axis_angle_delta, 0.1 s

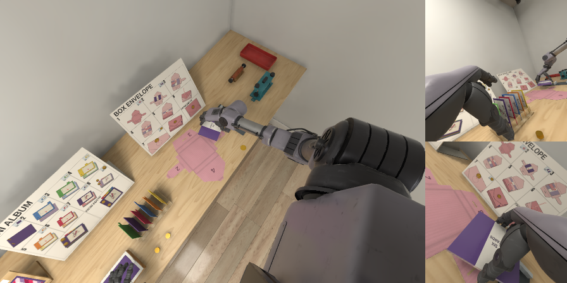R 415 -452 859, 2 0 -100, 99 15 2, 96, tips 15 -15 122, 26 104 125, 5 103 126, -16 103 121, -38 95 107. L 329 236 977, 24 -74 -62, -58 41 -71, 96, tips 15 12 123, 26 -105 124, 5 -106 125, -16 -106 122, -40 -102 103. Base. Camera 188 -50 1768, 18 -33 -93, -87 -49 0

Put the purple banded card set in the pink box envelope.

right position: 0.2 5.0 0.2; rotation: 0.03 -0.05 -1.00 8.5; gripper: 8.9; thumb: -0.1 1.3 0.3; index: -0.1 -1.0 0.2; middle: 0.0 -0.4 0.0; ring: 0.0 -0.4 0.1; little: 0.0 0.1 0.0
left position: 0.0 0.2 0.0; rotation: 0.87 -0.27 0.40 0.1
base: 0.0 0.0 0.0
